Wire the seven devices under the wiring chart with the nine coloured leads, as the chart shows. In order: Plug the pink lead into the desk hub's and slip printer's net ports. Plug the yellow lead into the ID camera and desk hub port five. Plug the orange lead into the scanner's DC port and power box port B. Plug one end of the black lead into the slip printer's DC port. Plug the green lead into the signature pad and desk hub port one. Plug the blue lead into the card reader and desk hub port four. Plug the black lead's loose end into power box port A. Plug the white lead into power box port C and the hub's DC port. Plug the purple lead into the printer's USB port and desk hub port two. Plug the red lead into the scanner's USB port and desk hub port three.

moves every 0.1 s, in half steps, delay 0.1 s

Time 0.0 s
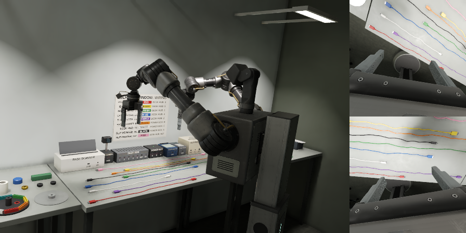C510 R525601709500600500555500584110e586519705 L451585623500600500555500584110e482513566

hold
R500496500 L500496500
R500490500e500490500 L500490500e500490500
R500478500e500478500 L500480500e500478500
R501468498e500468500 L501468498e498468499
R501460498e500462500 L501458498e500462500
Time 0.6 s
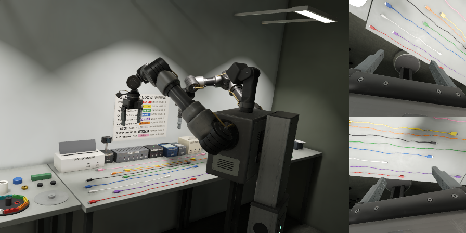C510 R525599709500600500555500584110e586516705 L451583623500600500555500584110e483511567

R501450498e501454498 L500450500e503454503
R500444500e500450497 L500444500e506450502
R500450500e500452497 L501450498e503454503
R500456500e498456499 L501456498e500456500
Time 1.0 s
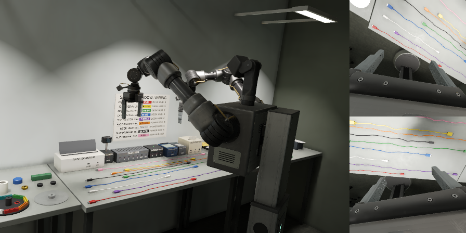C510 R525590708500600500554500584110e586508705 L451574623500600500555500584110e483503567

R500458500e500458500 L500458500e500456500
R500456500e500456500 L500456500e500456500
R500456500e500458500 L500456500e500458500
R500458500e499458502 L500458500e498458499
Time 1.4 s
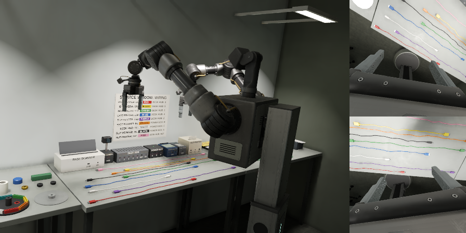C510 R525581709500600500554500584110e586499705 L451565623500600500555500584110e483494567

R500458500e499456502 L500456500e500456500
R500454500e500454500 L500454500e500454500
R501452498e500454500 L500454500e500454500
R501450498e500452500 L500452500e500454500
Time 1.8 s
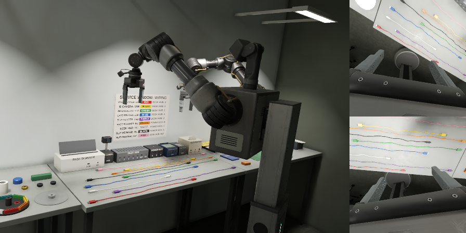C510 R525572709500600500555500584110e586490705 L451556623500600500555500584110e483485567

R501454498e500454500 L501452498e500454500
R500454500e500454500 L501454498e500454500
R500456500e500456500 L500456500e498454499
R500454500e500454500 L498454499e500454500
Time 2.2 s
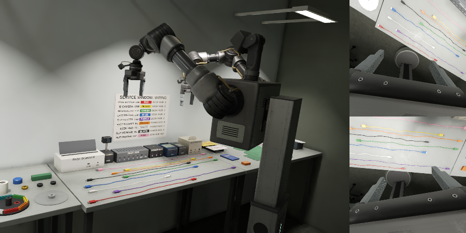C510 R525562708500600500554500584110e586480705 L451546623500600500555500584110e483475567

R500458500e500456500 L498456499e498456499
R498454499e500456500 L500456500e500456500
R498456499e500456500 L500456500e500456500
R500454500e500454500 L501454498e500454500
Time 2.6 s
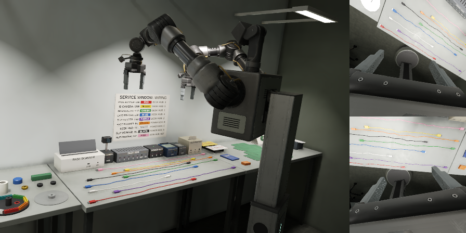C510 R525553709500600500555500584110e586471705 L451537623500600500555500584110e483466567

R500458500e500456500 L501458498e498456499
R501466498e500462503 L500466500e494460498
R501478498e499472504 L500478500e494470498
R500488500 L500488500
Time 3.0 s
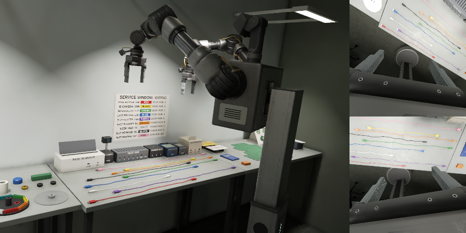C510 R525545708500600500555500584110e586463705 L451529623500600500555500584110e483457567

hold
hold
hold
hold
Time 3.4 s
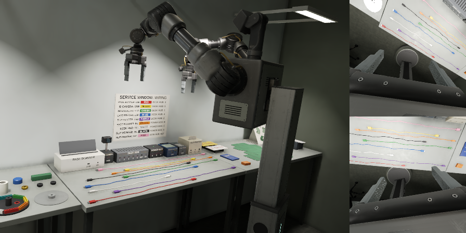C510 R525544709500600500555500584110e586461705 L451528623500600500555500584110e482456566

hold
hold
R497502497500498500500
R492510494499494502500
R485516490497492503500
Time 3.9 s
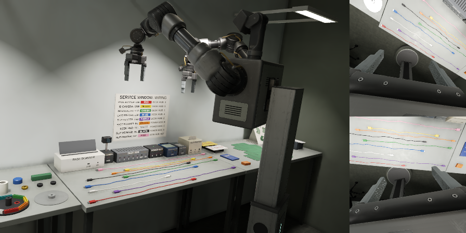C510 R525543708500600500554500584110e586461705 L451528623500600500555500584110e483456566

R482522488496488505500e488524511
R477528484495486503500e486532514
R474534478493482505500e483540517
R469540474494480508500e483542517
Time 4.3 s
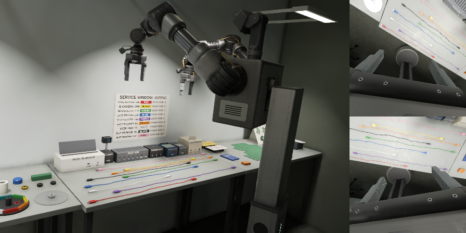C510 R521548706498600498547503588110e584465707 L451527623500600500555500584110e483455566

R465546471492478509500e483548517
R461550465491476511500e482556519
R459554461489474514500e482562519
R458556460487474515500e483570520
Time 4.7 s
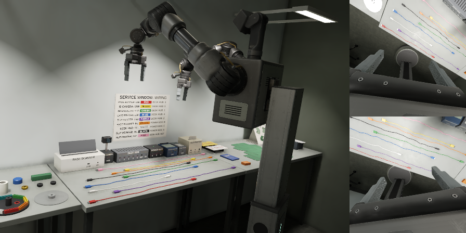C510 R514557700493599492533510594110e580475710 L451528623500600500555500584110e482455566

R459558458489474517500e486576520
R459560456489474519500e488582518
R457562454488474521500e490592518
R459560456486478523500e497592516
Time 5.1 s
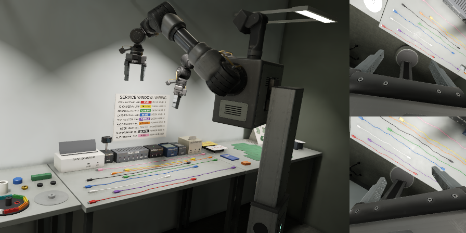C510 R506569692485597482513520597110e576489714 L451528623500600500555500584110e483455566

R462562458488480524500e503600515
R467562462490482525500e507604514
R467562468490486525500e513606506
R471562476491490526500e516608503
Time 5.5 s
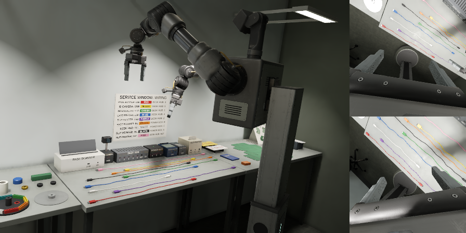C510 R498581683474592471495529596110e576509717 L451527623500600500555500584110e482455566

R477560484494494526500e527610499
R485564493495496525500e538612495
R491566505498500524500e543606492
R499570514499504523500e551602488
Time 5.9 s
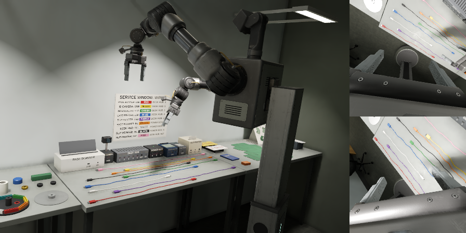C510 R493594679460585464484532593110e580531716 L451528623500600500555500584110e482455566

R508572525502508520500e558600483
R519578537506510515500e562596479
R528580544510512513500e566590474
R534580541512514510500e568588468
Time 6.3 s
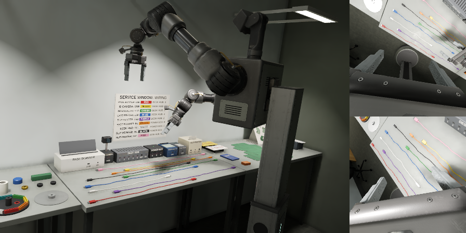C510 R494609684448579467484528594110e591551713 L451528623500600500555500584110e482455566

R533576530517514511500e566586461
R524564512518512512500e559586450
R510552490521510515500e551588438
R497536469522510518500e541592422
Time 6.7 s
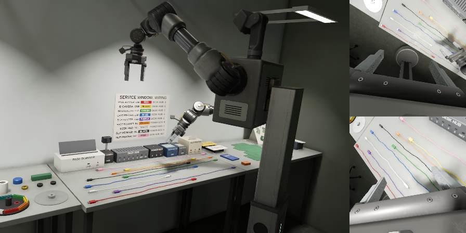C510 R500624691440577480490518598110e604568706 L451527623500600500555500584110e482455566

R490518455522514518500e534594409
R490502450518518515500e531592396
R498494452517524511500e530586382
R515490463513530506500e532578376
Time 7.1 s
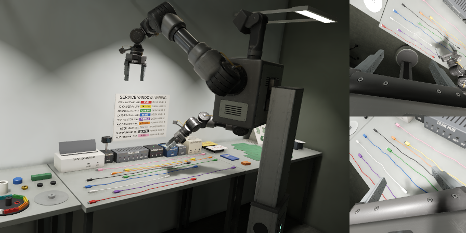C510 R500629684430572496498503600110e612586688 L451528623500600500555500584110e483456566

R536492473508532499500e535566373
R557498482504534493500e537556374
R573506488499534486500e537542374
R587514489495532481500e537532380
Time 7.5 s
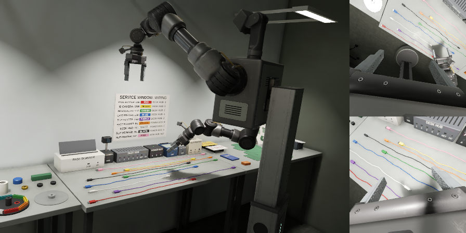C510 R506628678432572516519496598110e619600664 L451527623500600500555500584110e483455566

R594518490492530478500e537522390
R600520486489528478500e535514399
R598520482488526477500e531506412
R595518480487522479500e530500423
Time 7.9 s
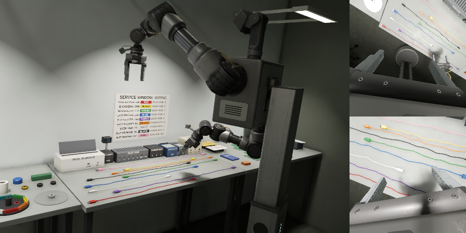C510 R526632677448582524538497592110e626605640 L451528623500600500555500584110e482455566

R589516477485518480500e525496438
R578512481487516481500e524494452
R563510480489512485500e516496462
R551506482492510488500e513496472
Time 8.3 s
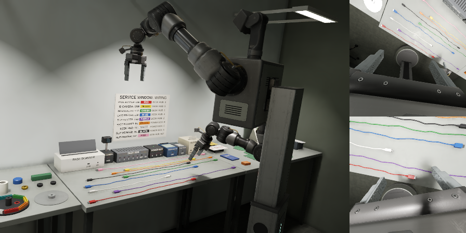C510 R545637672464591522550499587110e631604625 L451527623500600500555500584110e482455566

R537504487492508491500e511496481
R522502492e505496488
R509502495497502497500e502500494
Re500500503
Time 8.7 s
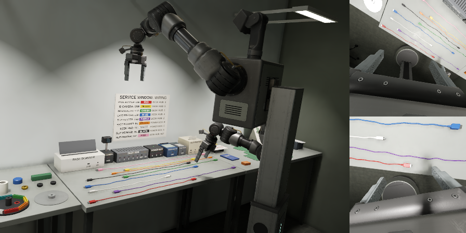C510 R553638669471594519554500584110e633604619 L451527623500600500555500584110e482455566

hold
hold
hold
hold
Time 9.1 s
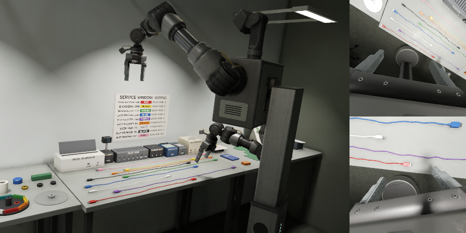C510 R553638669472594518555500584110e633604619 L451527623500600500555500584110e482455566

L500504500500502500500
L502512501501506498500
L505524504500510497500
L506538505501516496500
L509550508499522494500e477532499
